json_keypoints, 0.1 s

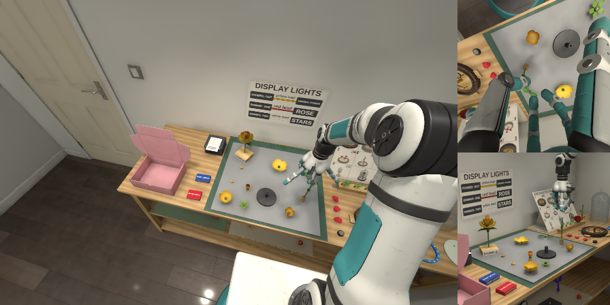R 555 -23 248, 0 0 -100, 96 27 0, 28, tips 0 -22 147, 111 -36 131, 13 18 147, -13 18 146, -112 -36 130. Base. Camera 19 205 937, 64 16 -75, 24 -97 0
{"arm": {"points": [555.0, -23.5, 367.9, 532.3, -29.9, 247.8, 578.5, -16.9, 248.0], "thumb": [0.0, -22.1, 146.8], "index": [111.3, -36.1, 130.7], "middle": [12.8, 17.8, 146.5], "ring": [-13.0, 17.8, 146.5], "little": [-111.5, -36.1, 130.5]}, "base": [0.0, 0.0, 0.000]}

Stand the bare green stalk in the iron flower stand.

{"arm": {"points": [561.9, -41.7, 360.1, 538.1, -44.4, 240.0, 586.1, -39.2, 240.1], "thumb": [0.0, -22.2, 146.8], "index": [113.2, -37.2, 128.7], "middle": [13.7, 18.5, 147.1], "ring": [-13.7, 18.6, 147.1], "little": [-113.2, -37.2, 128.7]}, "base": [-0.2, -0.1, 0.000]}
